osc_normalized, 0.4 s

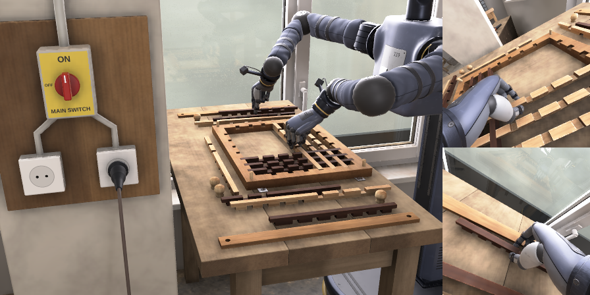R 440 -412 16, 14 -1 -99, -5 -100 0, 2, tips 15 34 124, 16 58 125, 6 44 70, -10 40 62, -21 40 55. L 423 -1 23, 1 -24 -97, -100 -1 -1, 3, tips 16 -33 124, 16 -57 125, 6 -45 63, -10 -43 56, -22 -42 51. Base. Camera 932 1355 587, -18 -91 -37, -98 20 -2

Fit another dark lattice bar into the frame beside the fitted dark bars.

[0.000, 0.000, 0.000, 0.000, 0.000, 0.000, 0.99, 0.000, 0.000, 0.000, 0.000, 0.000, 0.000, 0.001, 0.001, -0.024, 0.001, 0.006, -0.023, -0.004, 0.000, -0.014, 0.000, 0.002, -0.012, -0.017, -0.001, 0.002, 1.00, 0.000, 0.000, 0.000, 0.000, 0.000, 0.000, 0.000, 0.000, 0.000, 0.000, 0.000, 0.000, 0.000, 0.000, 0.000, 0.000, 0.000, 0.000]
